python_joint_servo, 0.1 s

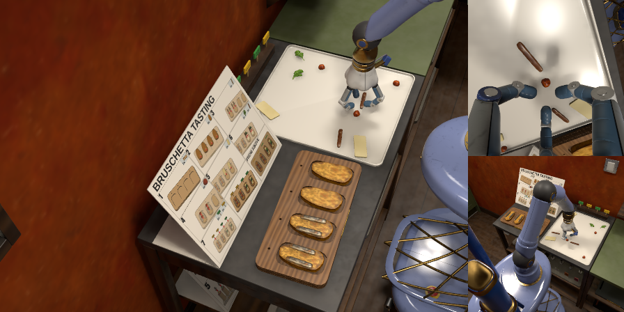R joints 13 25 6 121 -5 33 -123, 442 -51 54, 0 0 -100, -50 87 0, 32, tips 0 -24 133, 21 12 133, -21 12 133. Torso joints 505. Base. Camera 186 1116 1309, 31 -54 -78, -90 -43 -7
arm.servo_j([0.221, 0.439, 0.106, 2.120, -0.087, 0.584, -2.147])
arm.gripper.move(0.032)
arm.move_thumb(0.000, -0.024, 0.133)
arm.move_index(0.021, 0.012, 0.133)
arm.move_middle(-0.021, 0.012, 0.133)
torso.move(0.505)
base.move(0.000, 0.000, 0.000)

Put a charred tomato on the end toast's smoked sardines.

arm.servo_j([0.212, 0.530, 0.093, 2.131, -0.109, 0.481, -2.129])
arm.move_thumb(0.000, -0.023, 0.133)
arm.move_middle(-0.021, 0.012, 0.132)
